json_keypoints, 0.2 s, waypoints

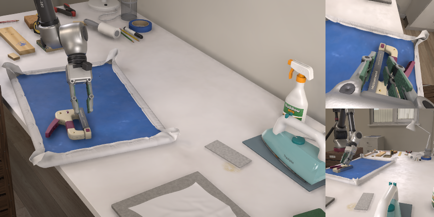R 567 -505 84, -18 -57 -80, -96 29 1, 31. Camera -109 -1913 998, 50 70 -51, 83 -56 4
{"arm": {"points": [588.7, -436.0, 180.4, 591.3, -512.0, 84.2, 542.6, -497.0, 84.5]}}

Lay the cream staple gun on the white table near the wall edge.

{"arm": {"points": [587.6, -440.7, 161.5, 590.4, -516.7, 65.2, 541.6, -501.7, 65.6]}}
